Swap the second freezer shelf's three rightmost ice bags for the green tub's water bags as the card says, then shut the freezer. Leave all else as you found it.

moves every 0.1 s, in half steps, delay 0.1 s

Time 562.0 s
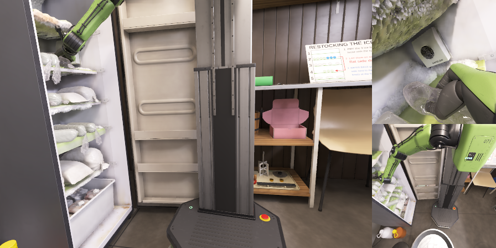C511 R336463517409539509506492600000t518534624i518550625m505544624r488548621e429397496

hold
hold
hold
hold
hold
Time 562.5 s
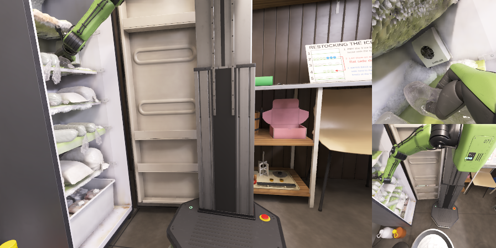C511 R336463517409539509506492599000t518535624i518550625m505544624r488548621e429397496

hold
hold
hold
hold
hold
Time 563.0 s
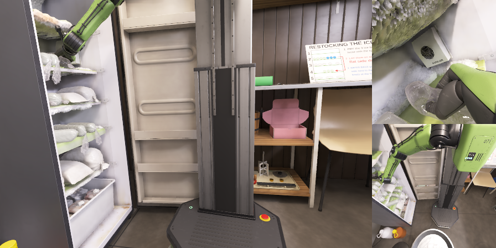C511 R336463517408539509506492599000t518535624i518550625m505544624r488548621e429397496

hold
hold
hold
hold
hold
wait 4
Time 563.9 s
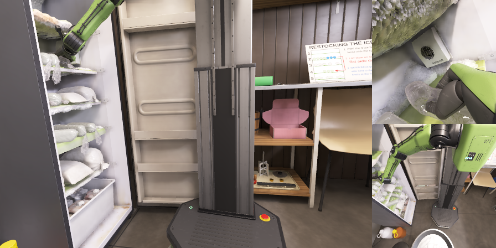C511 R336463517408539509506492599000t518535623i518550625m505544624r488547621e429397496

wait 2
Rt499515495i502490496m500501500r500503501
Rt498498500i503505501m499515503r499516502
Rt497481501i502529502m499532503r499527502
Rt498475501i502529500m500534501r500529501
Rt498478500i501524497m500527498r501518499
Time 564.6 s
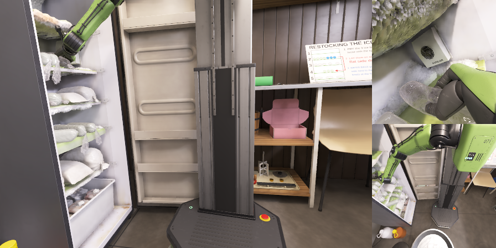C511 R336463517408539509506492599038t515520625i520573628m504572627r487572623e429397496

R501498498500500500500t499486499r501510499
Rt500496500i500504499m500504499r500506499
Rt500501500
Rt500503500i500498500
Rt500502500i500499500
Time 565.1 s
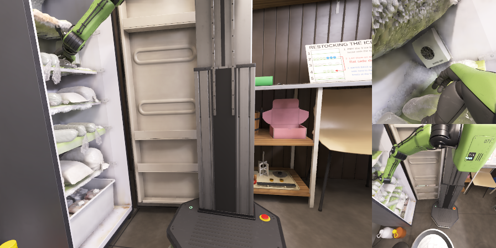C511 R336463517408539509506492599060t515509624i521584625m504584625r487583622e429397496

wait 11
R502500500
hold
hold
R504498499
R518492498503498503500
R533486494504498507500
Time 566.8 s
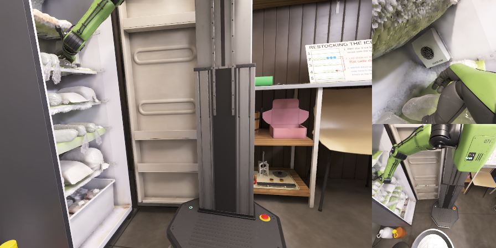C511 R337463516408539509506492599059t515510624i521584625m504584625r487584622e429396497

R548482492504496509500
R553480489504496509500
R561480487504494509500
R568482483504494507500
R580486480503496505500
